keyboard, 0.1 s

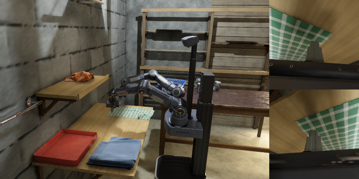R -150 726 2051, -23 90 -38, 87 1 -50, 0. L -193 724 1824, -10 90 43, -98 -2 -18, 0. Base. Camera 770, 1 27 96, 100 -2 0

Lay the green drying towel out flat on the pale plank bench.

R> a6 f7 w1 e1 L> a6 f8 w1 q1
